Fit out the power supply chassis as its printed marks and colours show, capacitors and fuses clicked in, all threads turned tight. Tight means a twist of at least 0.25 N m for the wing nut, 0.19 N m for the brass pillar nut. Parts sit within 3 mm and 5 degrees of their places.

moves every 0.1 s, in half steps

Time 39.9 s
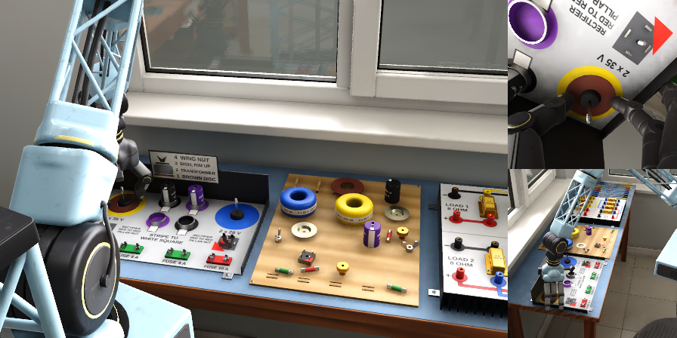C532 R412705558497599514403500474054t500461676i530601673m500538678r470595676e450546488

Rt500501500i500512493m500496499r500519490
R502498498t500495500i500518488m500504500r500523487
R500486500t500494500i500516489m500505500r500519487
R498472500t500494500i500514490r500514489
R497458492t500497500
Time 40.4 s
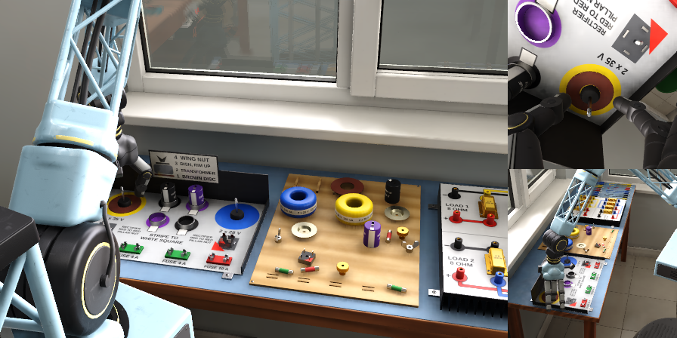C532 R412701557497599514404501474063t500456676i530621660m500542678r470622659e450544486

R496450483
R493456473
R494470469
R494484479
hold
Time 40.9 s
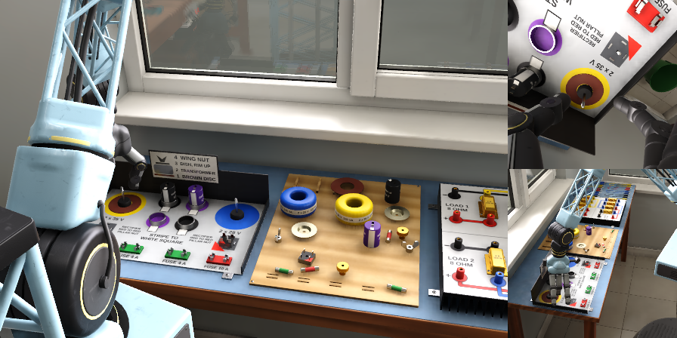C532 R410693552498599515404502474064t500455676i530624657m500543678r470624657e450535479

hold
hold
hold
Rt500493503m500507503
Rt500477505m500522504
Rt500463503m500537502
